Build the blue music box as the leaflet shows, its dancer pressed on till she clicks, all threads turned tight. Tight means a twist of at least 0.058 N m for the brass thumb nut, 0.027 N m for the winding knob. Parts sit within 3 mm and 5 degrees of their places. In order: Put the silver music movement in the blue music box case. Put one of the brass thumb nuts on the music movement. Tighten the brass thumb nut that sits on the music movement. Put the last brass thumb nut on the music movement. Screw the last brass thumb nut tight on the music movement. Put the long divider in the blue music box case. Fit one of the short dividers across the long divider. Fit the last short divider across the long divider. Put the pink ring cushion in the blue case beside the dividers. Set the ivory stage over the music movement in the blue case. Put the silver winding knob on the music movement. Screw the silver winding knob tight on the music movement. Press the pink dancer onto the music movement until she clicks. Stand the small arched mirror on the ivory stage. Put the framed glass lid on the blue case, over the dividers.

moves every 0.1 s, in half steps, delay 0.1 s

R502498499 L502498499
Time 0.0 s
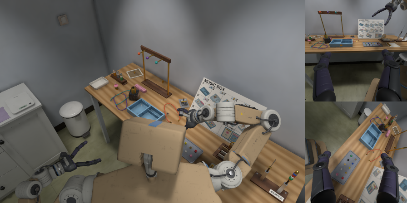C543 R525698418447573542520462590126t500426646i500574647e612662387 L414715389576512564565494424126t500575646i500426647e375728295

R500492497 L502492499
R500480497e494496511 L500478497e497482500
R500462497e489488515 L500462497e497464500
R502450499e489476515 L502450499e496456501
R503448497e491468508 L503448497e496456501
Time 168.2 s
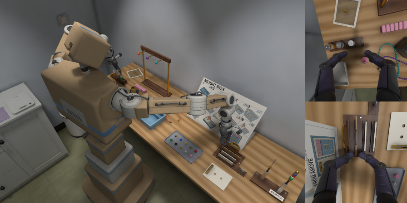C543 R598747419514598483426499433012t500485646i500514646e542658410 L421728589518595527560511421044t500530646i500470646e360638565

R497522497502496499500
R499534493500496500500
R502540493500496500500
R502532493502496499500
R500518494
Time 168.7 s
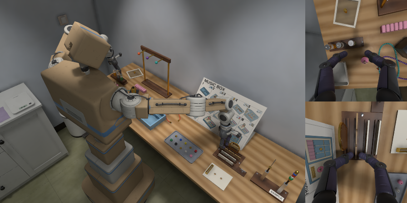C543 R599754418515598484428500431012t500485646i500514646e542662412 L421728589518595527560511421044t500530646i500470646e360638565

R497508497
hold
R496498498
hold
hold
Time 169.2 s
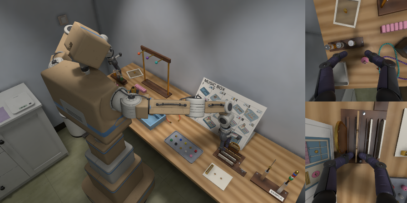C543 R600758418515598485429500430012t500485646i500514646e542665412 L421728589518595527560511421044t500530646i500470646e360638565

hold
hold
Rt500504500i500496500
hold
Rt500504500i500496500
Rt500504500i500496500
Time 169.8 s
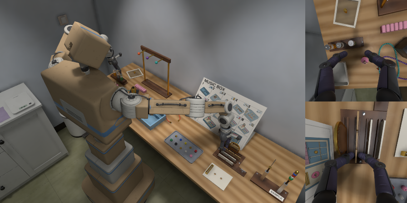C543 R600758418515598485429500430007t500488646i500512646e542665412 L421728589518595527560511421044t500530646i500470646e360638565

Rt500504500i500496500
Rt500504500i500495500
Rt500503498i500494497
Rt500510494i500484491
Rt500517491i500475485
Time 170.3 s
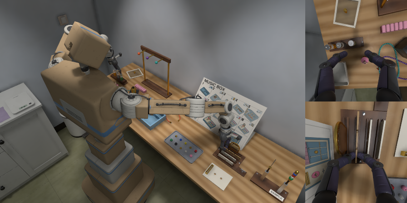C543 R600758418515598485429500430001t500491646i500509647e542665412 L421728589518595527560511421044t500530646i500470646e360638565

R496496501t500518490i500475485
R496488501t500517491
R494476500
R493464501
R490454503
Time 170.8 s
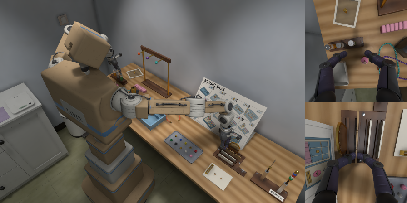C543 R600756418515598485429500430000t500493645i500507646e542663412 L421728589518595527560511421044t500530646i500470646e360638565

R469450513
R440448531498502501500
R414450547
R399456558
R390466563e497476497
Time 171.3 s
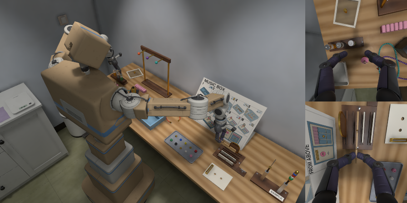C543 R589744424515598485428500430000t500493645i500507646e542655402 L421728589518595527560511421044t500530646i500470646e360638565

R387474565e500468518
R384478565e501468538
R387482562498504504500e500464555
R385486562e497464571
R387488562e494466579
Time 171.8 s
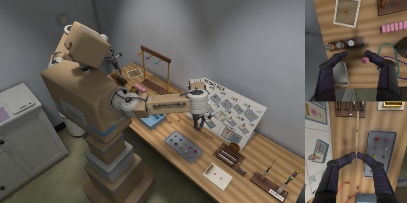C543 R560738442516598484428501431000t500493645i500507646e542647406 L421728589518595527560511421044t500530646i500470646e360638565

R384488565e484462598
R386492564498502504500e478470603
R384494565498504504500e472480606
R383496566e459480612
R384500565e450488611
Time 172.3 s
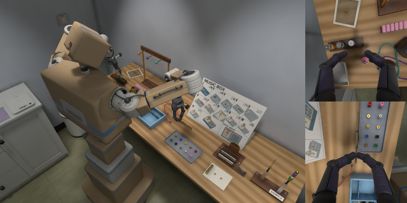C543 R531735459515597483427499432000t500493645i500507646e537638430 L421728589518595527560511421044t500530646i500470646e360638565

R387502562500502503500e447500604
R387504562
R390508563500502503500
R389512564e419510590
R396516560500502503500e413508580
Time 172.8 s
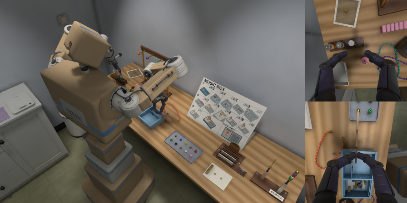C543 R501736477514597482426498433000t500493645i500507646e522638458 L421729589518595527560511421044t500530646i500470646e360638565

R407522551e415516567
R426528540
R453528525
R476524512
R493516504
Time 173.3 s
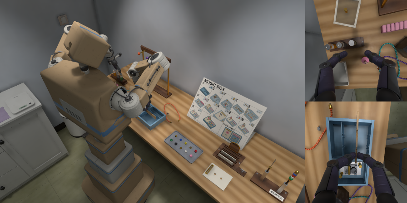C543 R479743490513597481425497434000t500493645i500507646e502642474 L421729590518595526560511421044t500530646i500470646e360638565

R497508500
hold
hold
hold
hold
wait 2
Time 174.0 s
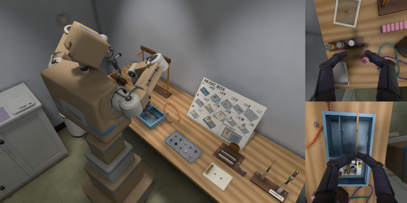C543 R478746491512598482425497434000t500493645i500507646e501644475 L421729590518595526560511421044t500530646i500470646e360638565

hold
hold
R503500495
R505500493
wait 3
R502500499499500498500
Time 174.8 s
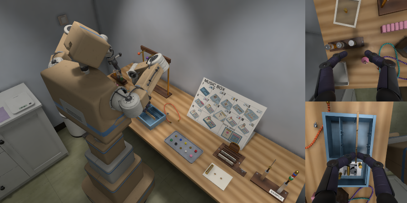C543 R479746490512598482425497434000t500493645i500507646e502645475 L421729590518595526560511421044t500530646i500470646e360638565

R503500497497500497500
R503502495496500495500
R503504495495500494500
R502504496495500494500
R502504496
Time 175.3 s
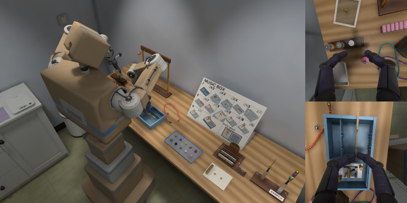C543 R479747490516596478425498434000t500493645i500507646e499646476 L421729590518595526560511421044t500530646i500470646e360638565

R502504496499500498500
R500506497
R500508497
R500506497
R498504501
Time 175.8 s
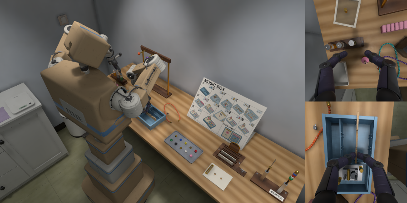C543 R479749490517596477425498434000t500493645i500507646e497647477 L421729590518595526560511421044t500530646i500470646e360638565

R495502504503500503500
R497500500508500506500
R500500494512500511500
R502502493509500508500
R502506496
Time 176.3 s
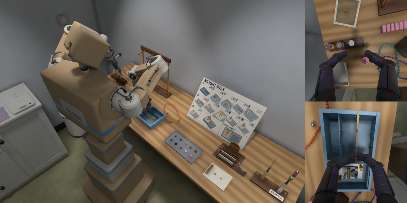C543 R479750490512598483425498434000t500493645i500507646e501648475 L421729590518595526560511421044t500530646i500470646e360638565

R500510497
R500510497
hold
hold
hold
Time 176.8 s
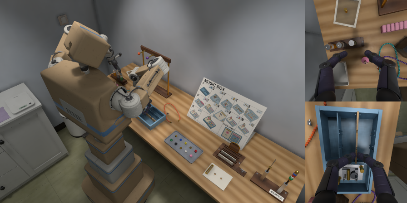C543 R479753490512598483425498434000t500493645i500507646e502650475 L421729590518595526560511421044t500530646i500470646e360638565

R500498497
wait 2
R500508497
R500518497
R500520497499500498500
R500514497
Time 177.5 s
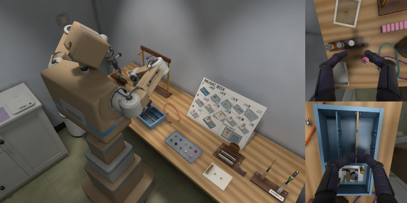C543 R479755490512598483425498434000t500493645i500507646e502651475 L421729590518595526560511421044t500530646i500470646e360638565

R500510497499500498500
R502508496
hold
R500500497
hold
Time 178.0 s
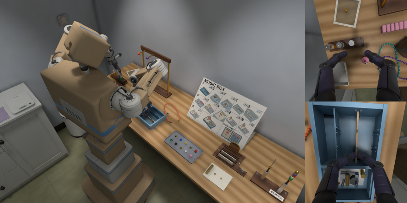C543 R479758490513597482425498434000t500493645i500507645e501654476 L421729590518595526560511421044t500530646i500470646e360638565

hold
hold
Rt500509496i500487494
Rt500499500i500499500
Rt500498500i500502500
Rt500497500i500502500
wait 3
R500496497
R500488497
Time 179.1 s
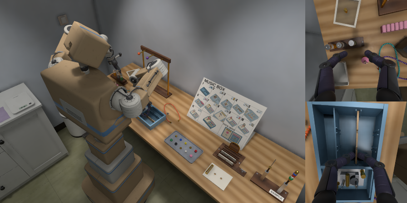C543 R479758490513597482425498434004t500489645i500510646e501654476 L421729590518595526560511421044t500530646i500470646e360638565

R500476497
R503464495
R509454492i500501500
R531446481500498500500t500498500i500502500
R567448464500496500500t500498501e554450459
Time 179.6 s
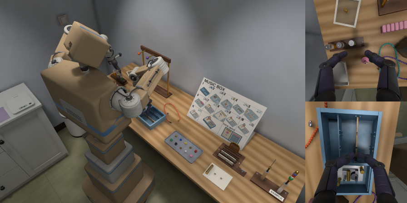C543 R480751490513598482425498434004t500489645i500510646e503649475 L421729590518595526560511421044t500530646i500470646e360638565

R595460450500496500500t500498501i500502501e570454443
R611472442500494500500
R618484438499492498500
R618490438499494498500
R618496438500494500500e571506408
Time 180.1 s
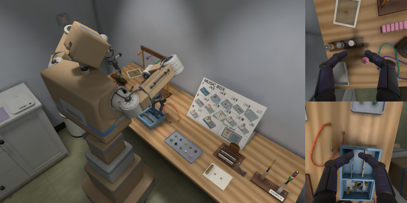C543 R505742477514598483429498430009t500487646i500513647e521638458 L421728589518595526560511421044t500530646i500470646e360638565

R620500437502492499500e563512404
R615504438500492497500e553520405
R618504438500494497500e544524404
R606506443500494497500
R589506453e520522438
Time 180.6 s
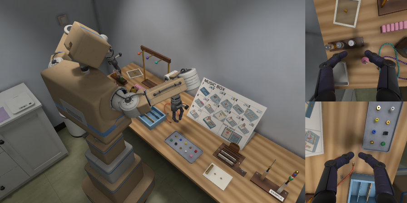C543 R537743461515598485433499426009t500487646i500513647e538641432 L421728589518595526560511421044t500530646i500470646e360638565

R566502467e513522457
R541502478499498498500
R521500487
R506498495
hold
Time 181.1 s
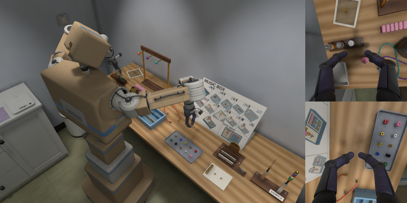C543 R553745453516598485435499424009t500487646i500513647e541645420 L421728589518595527560511421044t500530646i500470646e360638565

hold
hold
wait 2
R496496501
R494496502
hold
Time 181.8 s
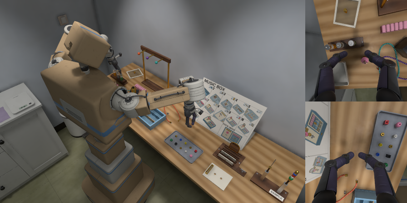C543 R553744453516598485435499424009t500487646i500513647e541645420 L421728589518595527560511421044t500530646i500470646e360638565

hold
hold
B501499495
B502496482
B504491466
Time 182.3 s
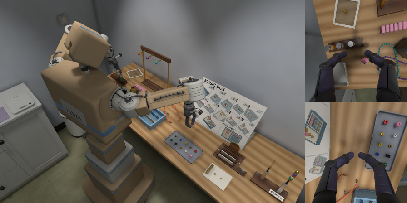C543 R553744452516597485434499425009t500487646i500513647e541645420 L423728589519595526559511420044t500530646i500470646e361638565

B505488454
B505489454
B504491464
B502495482
hold
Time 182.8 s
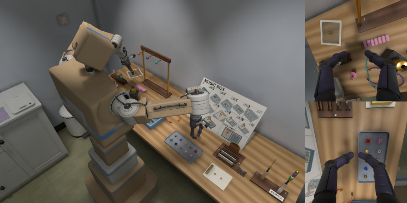C543 R558745430513598483424499435009t500487646i500513647e541645400 L449728584522595524547511413044t500530646i500470646e383638570

hold
hold
hold
hold
hold
